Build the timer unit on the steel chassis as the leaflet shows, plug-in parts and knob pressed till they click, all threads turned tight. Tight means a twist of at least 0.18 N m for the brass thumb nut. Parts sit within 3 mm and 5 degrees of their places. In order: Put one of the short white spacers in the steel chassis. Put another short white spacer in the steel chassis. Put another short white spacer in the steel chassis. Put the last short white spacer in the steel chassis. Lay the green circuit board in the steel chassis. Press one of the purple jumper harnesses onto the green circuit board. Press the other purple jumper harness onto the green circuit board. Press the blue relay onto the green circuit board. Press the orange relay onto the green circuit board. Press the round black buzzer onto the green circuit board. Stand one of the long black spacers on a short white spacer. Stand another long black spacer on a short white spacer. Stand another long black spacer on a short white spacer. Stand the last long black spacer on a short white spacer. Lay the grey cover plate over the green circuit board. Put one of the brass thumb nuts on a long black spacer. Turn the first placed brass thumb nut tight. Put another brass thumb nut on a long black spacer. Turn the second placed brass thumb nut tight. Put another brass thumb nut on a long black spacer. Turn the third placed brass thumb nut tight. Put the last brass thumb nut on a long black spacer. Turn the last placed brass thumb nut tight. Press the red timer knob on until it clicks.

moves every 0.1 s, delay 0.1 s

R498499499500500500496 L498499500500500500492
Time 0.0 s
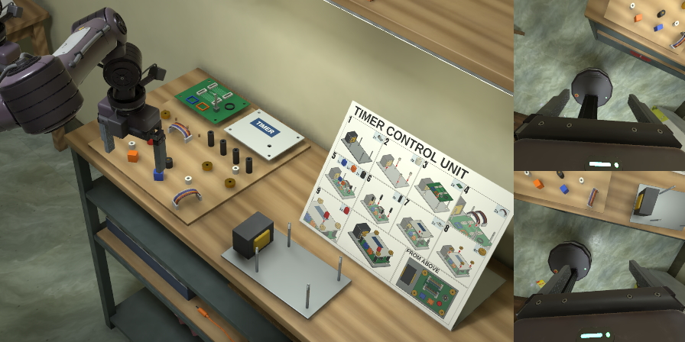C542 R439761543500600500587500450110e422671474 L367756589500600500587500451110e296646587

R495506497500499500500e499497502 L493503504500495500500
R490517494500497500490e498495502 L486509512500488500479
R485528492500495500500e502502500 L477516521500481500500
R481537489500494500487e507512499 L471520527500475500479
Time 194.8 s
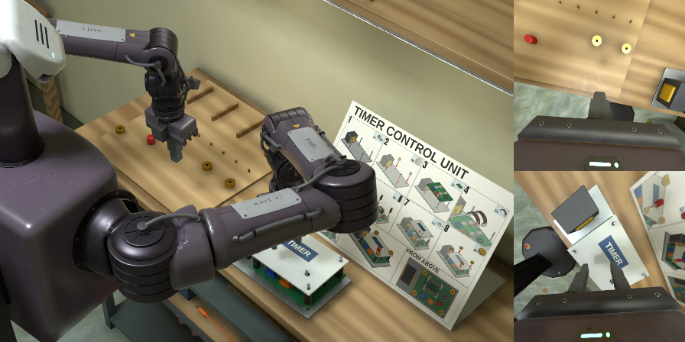C542 R512803527500600500596500528040e529708460 L450798591503600504578500438000e378706575

L470500525497499503500e493490500
L478500518498499502500e497496500
R500500499 L488500509
hold
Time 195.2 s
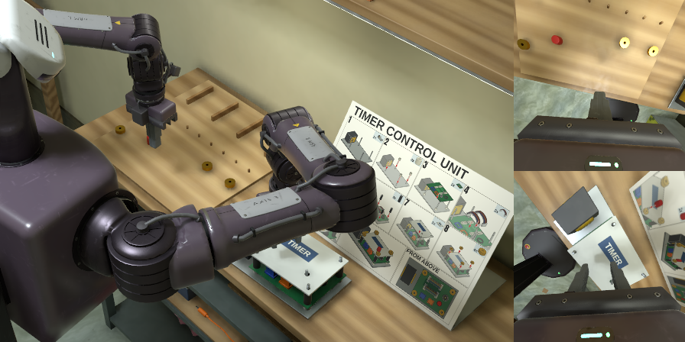C542 R512803527500600500596500528040e529708460 L440798600500600500579500439000e374703575

L500499499
hold
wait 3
L500500499
hold
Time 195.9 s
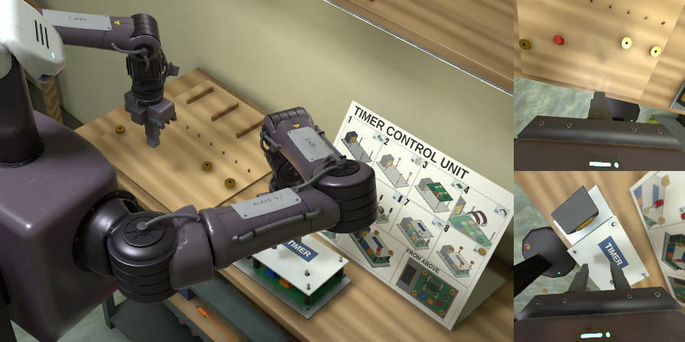C542 R512803528500600500596500528040e529708460 L440798600500600500579500439000e375703575

hold
hold
B501502500
B503508502
B506516504
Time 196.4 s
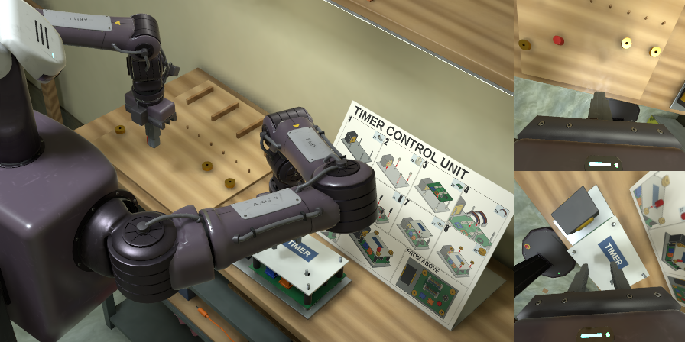C542 R512803528500600500596500528040e529708461 L440798600500600500579500439000e375703575

B510525507
B513533509
R497499502 B516540511
B519546512
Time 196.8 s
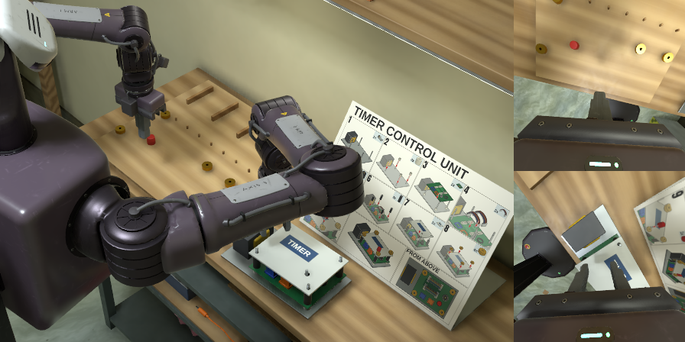C542 R504803542500600500595500531040e520708478 L430798612500600500581500441000e363703588

B521552514
L499499499 B521556515
B522559516
B524561516
